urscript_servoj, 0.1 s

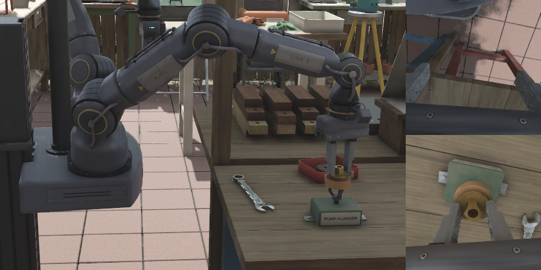R joints 19 44 6 56 -25 75 -110, 583 -406 129, 0 0 -100, -98 -18 0, 32. L joints -39 -19 -6 124 -19 87 36, 227 191 265, 0 0 -100, 0 100 0, 110. Torso joints 539. Base. Camera -8 -1729 629, 20 94 -29, 98 -20 2
servoj([0.3359, 0.7726, 0.1133, 0.9850, -0.4297, 1.3144, -1.9169]) # right
rq_move(181) # right
servoj([-0.6741, -0.3298, -0.1047, 2.1619, -0.3258, 1.5098, 0.6318]) # left
rq_move(0) # left
set_torso([0.539])
set_base([0.000, 0.000, 0.0000])

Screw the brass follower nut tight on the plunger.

servoj([0.3778, 0.7802, 0.2001, 0.9851, -0.4931, 1.3272, -2.3671]) # right
